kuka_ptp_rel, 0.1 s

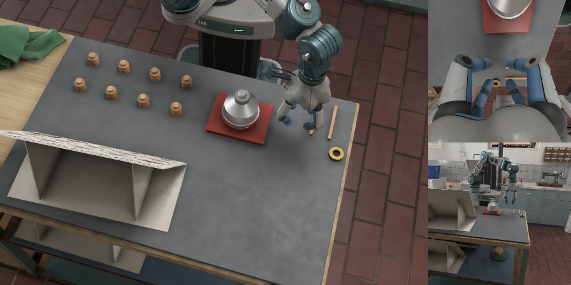R joints 23 -79 33 79 0 68 -76, 460 312 139, -1 -1 -100, -68 73 0, 48, tips 0 -34 157, 34 0 158, 0 34 158, -33 0 157. Torso joints 568. Base. Camera 1201 278 1238, -48 -12 -87, -25 97 0

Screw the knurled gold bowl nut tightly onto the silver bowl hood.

PTP_REL {A1 -2.90, A2 2.19, A3 2.57, A4 -2.77, A5 0.11, A6 0.05, A7 -3.48}
GRIP(48.1)
